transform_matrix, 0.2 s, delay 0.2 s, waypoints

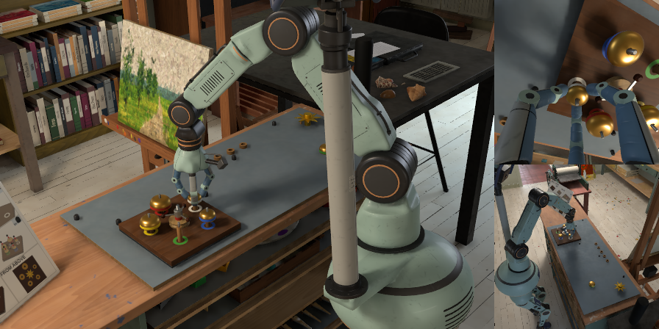R 438 200 973, 1 0 -100, 12 99 0, 31, tips 0 -23 146, 22 13 146, -20 11 147. Base. Camera -737 1057 1877, 65 -58 -49, -68 -73 -3
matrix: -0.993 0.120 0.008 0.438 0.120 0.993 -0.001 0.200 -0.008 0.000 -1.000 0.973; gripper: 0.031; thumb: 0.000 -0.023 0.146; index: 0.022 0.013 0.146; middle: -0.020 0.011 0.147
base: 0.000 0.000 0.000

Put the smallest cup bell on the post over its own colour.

matrix: -0.993 0.120 0.008 0.438 0.120 0.993 -0.001 0.200 -0.008 0.000 -1.000 0.977; gripper: 0.050; thumb: 0.000 -0.035 0.147; index: 0.032 0.018 0.146; middle: -0.031 0.018 0.147
base: -0.001 0.000 0.000
